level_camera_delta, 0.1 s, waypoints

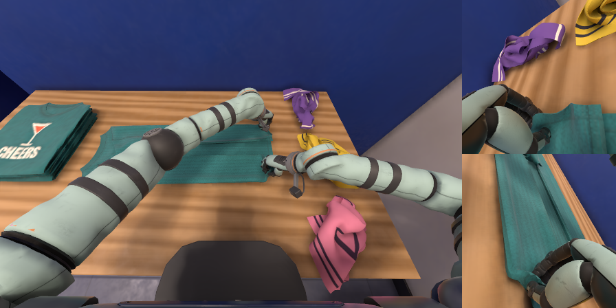R 132 501 251, -1 100 0, -70 0 71, 1, tips 14 38 100, 17 50 104, 4 52 103. L 134 503 458, 0 100 0, -71 0 -71, 1, tips 14 -37 100, 17 -50 103, 3 -51 102. Base. Head 0 48. Camera 1335, 0 83 55, 100 0 0

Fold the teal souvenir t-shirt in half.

R498502502500501500499t500500500i500496499m500499501 L499500499500500500499t502483492i499515494m501506499 B500499500 E500498
